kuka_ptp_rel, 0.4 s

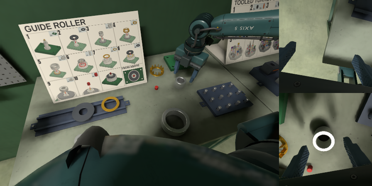R joints 108 62 -121 104 -85 74 -81, 440 -329 70, 0 0 -100, -87 -50 1, 68. L joints 104 91 -97 133 -85 96 -138, 299 353 146, 0 0 -100, 0 -100 0, 110. Torso joints 394. Base. Head -17 52. Camera 101 -22 466, 59 -18 -78, -29 -96 0

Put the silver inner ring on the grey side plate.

R: PTP_REL {A1 -2.77, A2 -0.96, A3 -0.45, A4 -1.03, A5 -1.38, A6 -2.67, A7 0.29}
